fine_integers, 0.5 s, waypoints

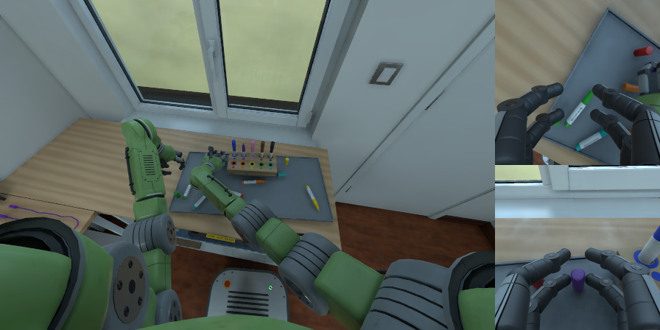R 671 200 55, 88 -6 -48, -6 -100 0, 16, tips 19 -15 147, 18 17 146, -18 17 147, -18 -17 147. L 524 360 139, 22 0 -98, 49 -87 11, 35, tips 18 25 147, 18 -25 147, -18 -25 147, -18 25 147. Base. Camera 107 8 734, 60 4 -80, 7 -100 0
67102,20035,5542,26725,-844,15836,1647,1853,-1525,14666,1842,1722,14646,-1842,1711,14655,-1842,-1674,14680,52428,36009,13912,29662,7917,3232,3455,1812,2528,14667,1842,-2527,14661,-1842,-2494,14652,-1842,2516,14687,0,0,0

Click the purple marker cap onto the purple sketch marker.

67094,20043,5551,26737,-843,15863,0,1854,-565,14667,1842,805,14652,-1842,1599,14609,-1842,-1577,14616,52447,35981,13897,29661,7917,3228,3486,1809,2535,14665,1842,-2491,14656,-1842,-2562,14644,-1842,2483,14682,-58,-29,1
